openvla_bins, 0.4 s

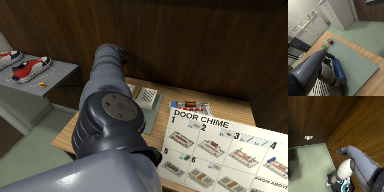R 623 206 88, 0 71 71, 93 -25 25, 96, tips 15 -12 123, 21 106 124, 4 106 125, -13 107 122, -28 104 102. L -199 -44 883, 0 71 71, 56 -59 59, 51, tips 15 -3 125, 16 -93 127, 7 -44 66, -10 -40 59, -21 -40 54. Head 69 45. Camera 1409, 0 -71 -71

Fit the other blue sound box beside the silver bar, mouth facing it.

128 128 128 128 128 128 255 128 128 128 128 128 128 128 128 128 128 128 128 128 128 128 128 117 117 128 128 128 94 128 128 128 128 128 128 128 127 126 128 127 127 128 127 126 128 128
